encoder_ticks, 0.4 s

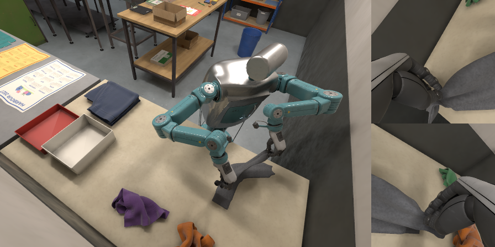R joints 86 66 -48 113 73 -81 28, 561 -311 936, 1 0 -100, 97 24 1, 0, tips 15 41 123, 20 56 125, 5 56 124. L joints 126 6 -92 108 75 -99 113, 491 -22 936, 1 0 -100, -97 -24 -1, 0, tips 16 -44 123, 22 -56 125, 3 -51 123. Torso joints 153. Base. Camera 752 -605 1684, -57 24 -79, 30 95 7
3021,2802,1498,3338,2877,1128,2369,0,15,41,123,20,56,125,5,56,124,3483,2119,996,3272,2897,917,3330,0,16,-44,123,22,-56,125,3,-51,123,153,0,0,2048

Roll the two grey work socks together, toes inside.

3002,2837,1507,3374,2885,1146,2379,0,20,77,102,20,32,113,5,45,118,3483,2108,1000,3297,2900,902,3364,0,20,-78,103,19,-30,112,4,-44,119,153,0,0,2048
